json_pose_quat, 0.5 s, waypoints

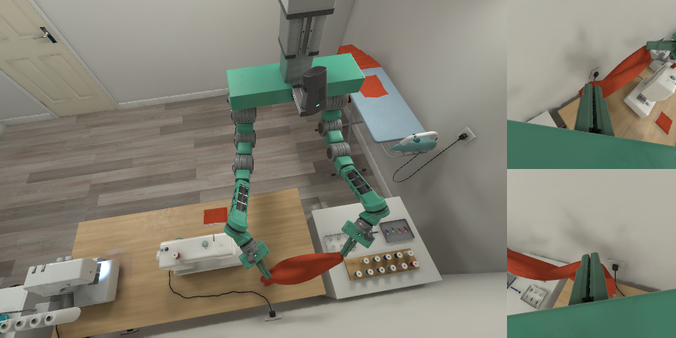R 775 -250 435, 82 41 -39, 45 -89 2, 2. L 741 54 434, 61 -69 -39, -74 -67 1, 2. Base. Camera 783 -279 1377, -47 4 -88, 16 99 -4
{"right": {"position": [0.775, -0.250, 0.435], "rotation": [0.122, -0.810, -0.199, -0.539], "gripper": 0.002}, "left": {"position": [0.741, 0.054, 0.434], "rotation": [0.227, 0.763, -0.338, 0.502], "gripper": 0.002}, "base": [0.000, 0.000, 0.000]}

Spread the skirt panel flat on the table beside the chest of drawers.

{"right": {"position": [0.708, -0.260, 0.353], "rotation": [0.090, -0.820, -0.212, -0.524], "gripper": 0.000}, "left": {"position": [0.676, 0.043, 0.353], "rotation": [0.225, 0.769, -0.354, 0.483], "gripper": 0.000}}
